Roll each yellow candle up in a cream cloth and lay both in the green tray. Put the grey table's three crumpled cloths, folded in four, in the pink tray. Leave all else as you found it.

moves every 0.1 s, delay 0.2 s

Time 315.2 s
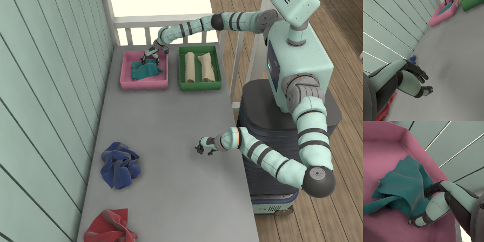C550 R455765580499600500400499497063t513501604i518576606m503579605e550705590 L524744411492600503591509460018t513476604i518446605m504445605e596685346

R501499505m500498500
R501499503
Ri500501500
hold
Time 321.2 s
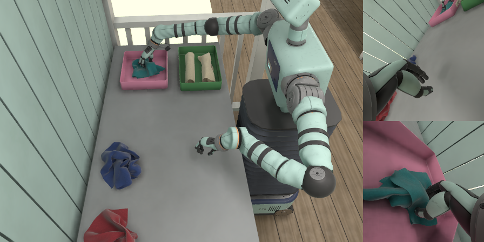C550 R449764577491599511420499441023t513522604i518560605m503557605e541706579 L524744411492600503591509460018t513476604i518446605m504445605e596685346

Rt500499500
R502498500t500499500
R502495500t500499500
R502492500m500499501
R502488499
R502484498i500501500
R503482499499501500500t500499501
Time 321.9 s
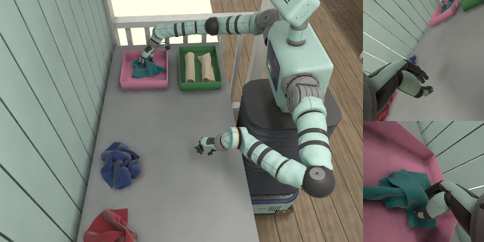C550 R449762577491599511420499441024t513521604i518560605m503557605e542705580 L524744411492600503591509460018t513476604i518446605m504445605e596685346

R503480497499502500500t500497501m500504500
R504476495498504500500t500492501i500506501m500510500
R506474491497506500500t500487500i500511501m500514500
R509472487496507500500t500484500i500515500m500516500e509487516
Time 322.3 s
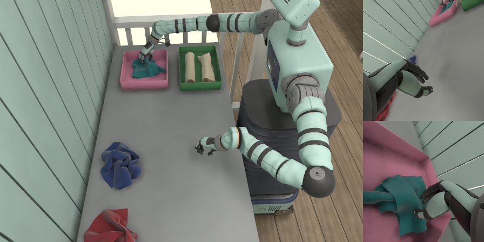C550 R450755576491599510418498442028t513519605i518561605m503559605e545702585 L524744411492600503591509460018t513476604i518446605m504445605e596685346

R510472485496507500500
R511473483496507500500
R511475482496508500500
R512477480496508500500
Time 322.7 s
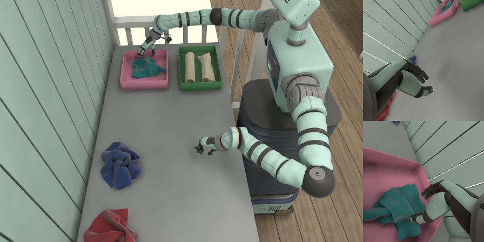C550 R453743570492599506412496452059t513504605i518576605m503575606e549697593 L524744411492600503591509460018t513476604i518446605m504445605e596685346

R513479478495508500500
R514481476495508500500
R514483476496507500500
R512487480497506500500
